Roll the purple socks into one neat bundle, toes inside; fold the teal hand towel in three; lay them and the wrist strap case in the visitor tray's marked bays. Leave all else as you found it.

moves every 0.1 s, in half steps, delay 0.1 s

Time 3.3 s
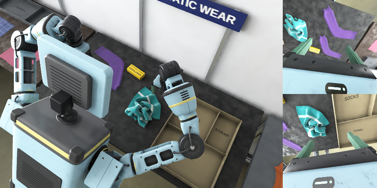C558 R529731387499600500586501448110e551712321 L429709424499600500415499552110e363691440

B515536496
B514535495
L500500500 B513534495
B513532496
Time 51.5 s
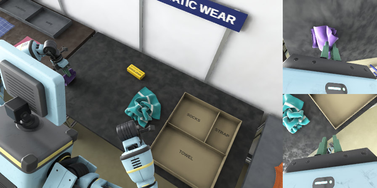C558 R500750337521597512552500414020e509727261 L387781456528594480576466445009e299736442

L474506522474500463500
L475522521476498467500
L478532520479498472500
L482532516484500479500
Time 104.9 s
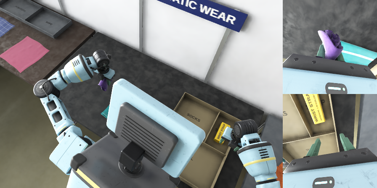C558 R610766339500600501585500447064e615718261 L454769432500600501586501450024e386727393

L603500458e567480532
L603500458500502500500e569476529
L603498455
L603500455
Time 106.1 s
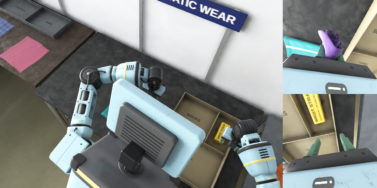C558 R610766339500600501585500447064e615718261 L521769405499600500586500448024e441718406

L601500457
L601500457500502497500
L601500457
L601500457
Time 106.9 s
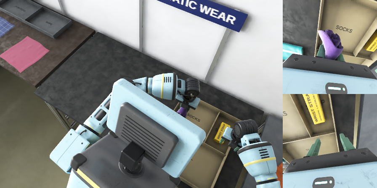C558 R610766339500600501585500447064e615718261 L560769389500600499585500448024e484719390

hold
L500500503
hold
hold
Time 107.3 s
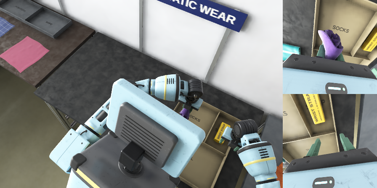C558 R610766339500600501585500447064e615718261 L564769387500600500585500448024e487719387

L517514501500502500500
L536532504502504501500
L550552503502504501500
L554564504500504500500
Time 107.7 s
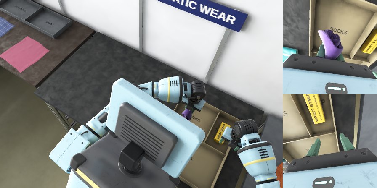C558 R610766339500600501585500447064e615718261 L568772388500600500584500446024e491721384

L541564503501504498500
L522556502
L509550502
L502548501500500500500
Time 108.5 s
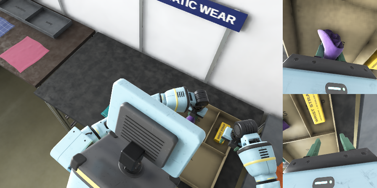C558 R610766339500600501585500447064e615718261 L577794389500600500583500444037e501734374

L500502500500500500540
L500500500500500500534
hold
hold
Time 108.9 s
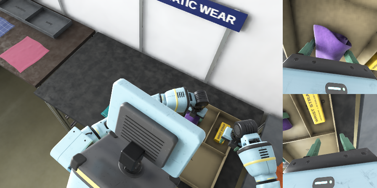C558 R610766339500600501585500447064e615718261 L577794389500600500583500444092e501735374

hold
L500496500
L500480500
L500460500
L500434500
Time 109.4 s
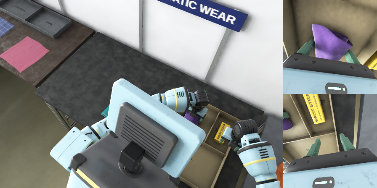C558 R610766339500600501585500447064e615718261 L577792389500600500583500444092e501734374

R497500500 L497416500500500500497
R489500504 L480412502
R475502508500500503500 L458422507498500499496
R454504514 L436452514498500496500
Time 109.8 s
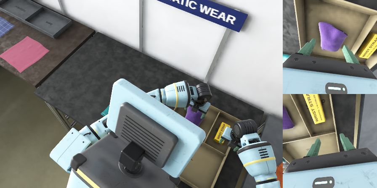C558 R609766339500600501585500447064e615718261 L575776389500600500583500444089e499725376

R439504520502500504500e498502512 L425484515497500495500e409478583
R430506522503500505497e495494522 L412500515495502496496
R421506523503502505500 L403504516495502496500
R416506526503502505500 L398504516494500495497
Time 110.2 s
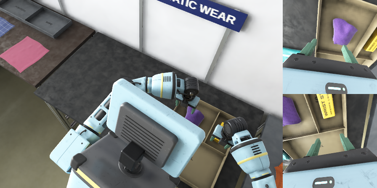C558 R597767342497600502585503447064e614718265 L559770391503600499583497444083e480719392

R413508526505500507500 L394506518494500495500
R414508525505500507500 L394506518495500496496
R417506524505502507500 L392506517495500496500
R416506526505502507500e483492546 L393506515495500496497
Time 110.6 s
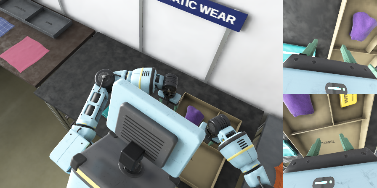C558 R580769347494600504584508446061e612718273 L540771394507600496582492444076e456720404

R413508526503502505497 L394508518494502495500
R414506525503500505500 L394508518494502495496
R416506526504500508500 L394506518495500496500
R416506526504502508500 L395504516497500495497e387512489
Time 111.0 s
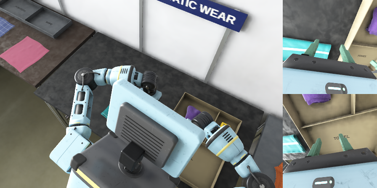C558 R559770353489599507583513446058e608717284 L514772398512599492582486444069e431723407

R416508526505502507500 L395506516495500496500e383510481
R414506525505500507500 L394506518495500496496
R416506526505500507497e466496550 L394504518495502496500
R416506526503502505500e462496552 L395504516495502496497
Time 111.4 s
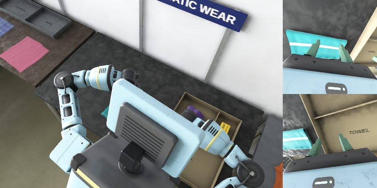C558 R543772357485598510582518445058e602717295 L494773400515598490581482444062e406726403

R416506526503502505500e459500552 L395504516497500495500
R413506526505500507500e454500552 L394504518497500495497
R416508526505500507500 L394506518495500496500
R424506522503502505500 L405504514497500497500
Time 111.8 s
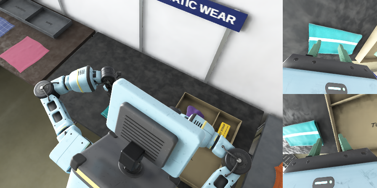C558 R522773363480597513580524445055e592717306 L468774404520597487580476445056e383730391

R441504518503502505500 L426502511497500497500
R461502512 L452502507
hold
R499500502 L497500500500500500497
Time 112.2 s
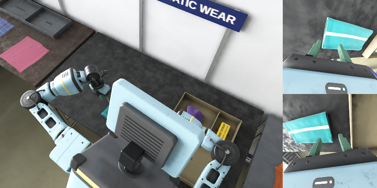C558 R508774367477596515579527445055e584718313 L452774406523596485579472445056e372733381

hold
hold
hold
hold
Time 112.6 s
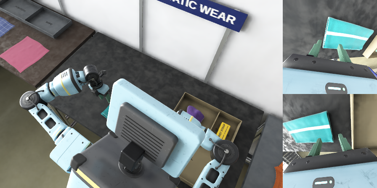C558 R508774367477596515579527445055e584718314 L452774406523596485579472445053e371733380

R496512505 L504512498
R488538514500498500500 L511538493
R482558519 L515558492
R482560519 L516560493499498502500
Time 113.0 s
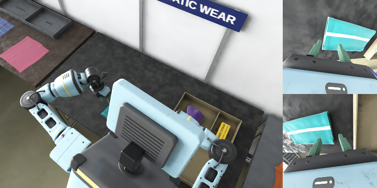C558 R507780369477596515579527446055e583720315 L453780405523596484579472445053e371733381

R483552517 L515552492
R486546514503498500500 L512546492
R490540512 L511538493
R491530511 L508530496
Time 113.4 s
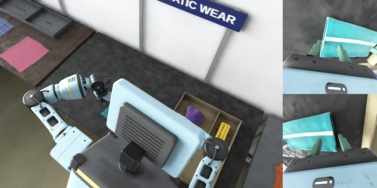C558 R504790372477596515580527446055e579727319 L456789404522596484580473446053e373734382

R494522508 L507520498501498498500
R496514502 L504514498
R497512503 L501510498
R499510502 L501508498
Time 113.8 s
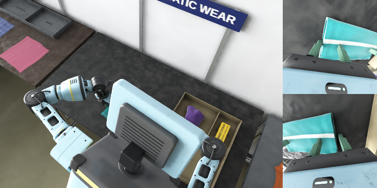C558 R502793373478596515580527447055e577729320 L457794403523596485580473446053e374735383

R499506502 L500508500497500500500
L500506500
R496506502500500503486 L501506498498500499490
R492506506 L507506495498500499490
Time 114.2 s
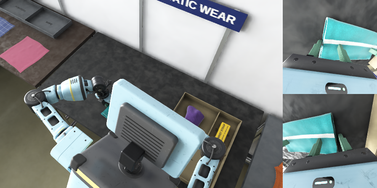C558 R502793373478596515580527446055e577729320 L457794403522596485580473446053e374735383

R488504508502500501472 L509504492498500499476
R487500510 L512502492
R489500507502500501490 L512502492498500499490
R489502507502500501490 L512500492500500500490
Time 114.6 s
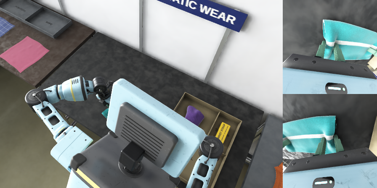C558 R500793375478596515580527447020e576730321 L459794402522596485580473446027e375735384

R491502508500500500491 L511502493500500500490
R489502509500500500491 L511502493500500500490
R491502508500500500495 L508502494500500500491
R495504503500500500495 L505504497500500500491
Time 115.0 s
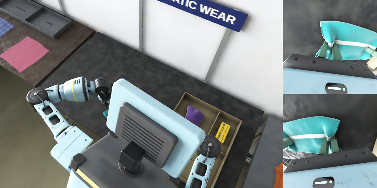C558 R498794376477596516580528447010e574731322 L461794400522596485580473446017e376735385

L501504498500500500495
L500504500500500500495
L500504500500500500495
L500502500500500500495
hold
R499494502 L500494500
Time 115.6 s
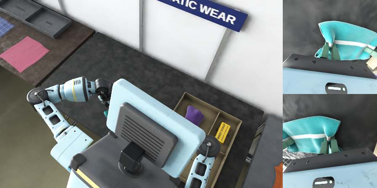C558 R498794376477596516580528447008e573731323 L462794400523596485580473446009e376735385

R500476500 L500474500
R500450500 L499448502
R500422500 L500420500
R504406498e504450493 L504406495
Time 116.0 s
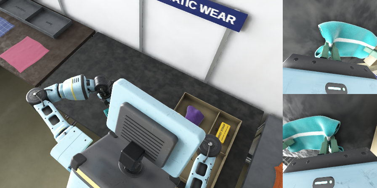C558 R498786376477596516580527447008e573728323 L462786400523596485580473446009e376734385

R511404493e509446486 L511402491e508492506
R528416482e526458475 L528414482497500500500e529482524
R555436465e552470460 L554436467e549476535
R578462451e572482445 L575460454e563476543
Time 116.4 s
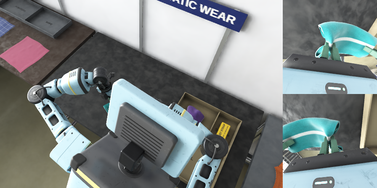C558 R502767374477596516580528447008e575718320 L466767397523596485580472446009e379731388

R587484443e580496436 L587484445500500500500e572482545
R590496440e578504429 L590496442e579480546
R590502440e574508424 L590500442
R591502441e571514418 L589500444
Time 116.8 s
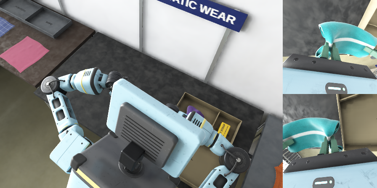C558 R521763362477596516580528447008e592716306 L485763386522596485580473446009e395727398

R591502441e565514413 L590500442
R590502440e557514410 L590500442
R590502440498498499500e551512405 L587500443500498497500
R591500441 L587500443
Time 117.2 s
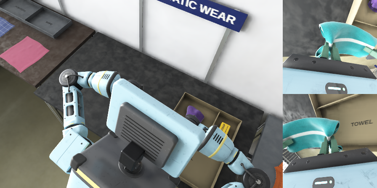C558 R541764349477596516580528447008e606719288 L504764374522596485580473446009e416722405

R590500442 L587500443
R590500440 L588500441
R590500440 L589500444
R587508440e513514404 L584508443498500499500
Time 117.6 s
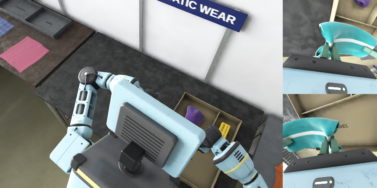C558 R558764338477596516580528447008e615723267 L521764363523596485580473447009e440719407

R579522441497500500500e509516408 L577522442
R562540445 L561540446
R540560452 L539560454
R522570461500500500500 L520572464
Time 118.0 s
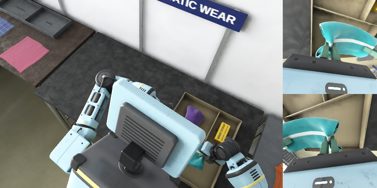C558 R577770325476596515580528447008e617727247 L538770350523596485580472447009e460720402

R512570471502500501500 L506572477e517534499
R508564481502500504500 L500564487497500495500e499532504
R506554490505500507500 L498556496495498493500
R505544494505500507500 L496546502495498493500
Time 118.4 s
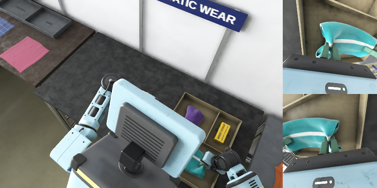C558 R579785319474595516580530448008e617734237 L540785346525595483579470447009e465727401

R504532495503500505500 L495534503497500495500
R503520500503500503526 L497520503498500496525
R502510501 L497508503
hold
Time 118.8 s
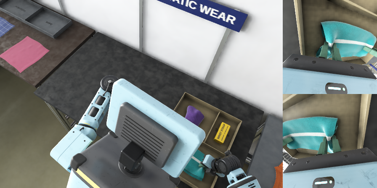C558 R580791319472594518579534448023e616737233 L539791346528594481579466448021e463733403

hold
R501494498 L498496499
R504484495498500499500 L496486502500500503500
R511472493495500496505 L491472508502500504505
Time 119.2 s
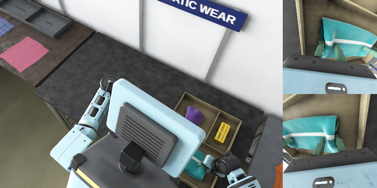C558 R581790318472594518579534448034e616737233 L539790346528594481579466448034e462733403

R518458494495500493500 L488456514505500507500
R527448505495500491507 L494448526508500509508
R541448526493500489500e506472539 L510448547508500512500
R554452548492500488509 L523452566507500511508
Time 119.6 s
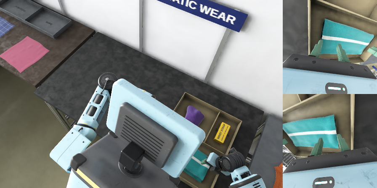C558 R585781318477596515580527447046e616734234 L537781350523596485580473447047e462727403

R559456560491500489500 L532456577507500511500
R560460563492500491508 L535458579507500511509
R561460564493500489500 L538460579507500511500e527472483
R560460566493500486508 L538460579508500512508
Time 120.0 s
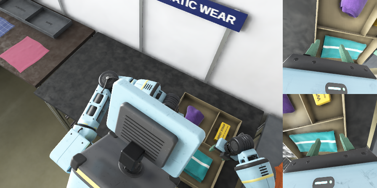C558 R598771331484598509582518446063e618729248 L544771367515598490582482446064e464721401

R560460566492500488500 L538460579508500512500
R555466559495500491503 L533466569508500509503
R541474545496500492500e487476549 L526476553506500505500
R525484526e491482532 L517484533505500504500
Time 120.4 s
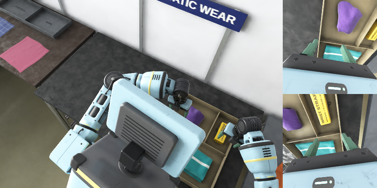C558 R608764344491599504583510446074e616724265 L551764382507600494583491445075e471716397

R511492512e496490515
hold
hold
hold
